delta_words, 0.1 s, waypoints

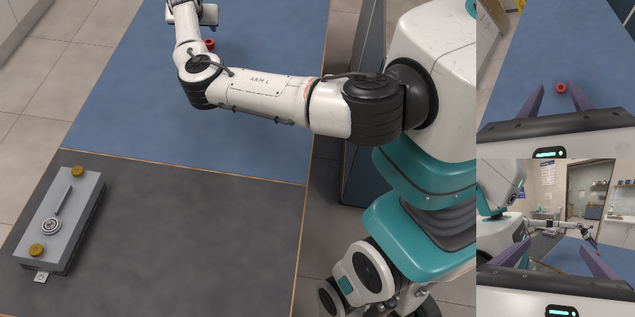R 482 455 915, -93 19 -31, -28 16 95, 128. L -108 790 1136, 7 72 69, 100 -1 -9, 62. Base. Camera 883, 0 77 64, 100 0 0

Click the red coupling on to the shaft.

R right 0 tipaway 0 L right 10 down 38 away 26 tipaway 0 B500500500
